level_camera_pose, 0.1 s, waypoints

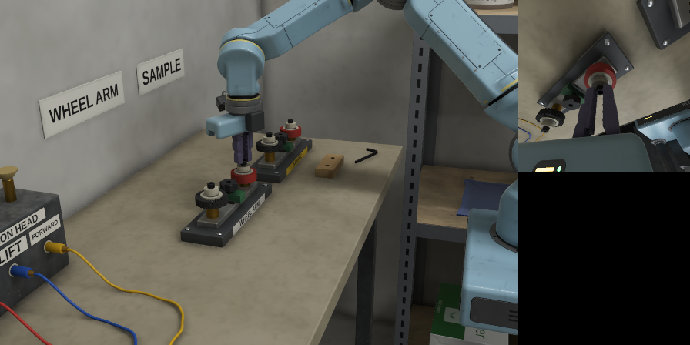R -37 394 1119, -1 100 0, 75 0 66, 10. Camera 1337, -1 36 93, 100 3 0
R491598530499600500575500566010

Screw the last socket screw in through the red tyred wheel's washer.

R491598529500600500586500550000
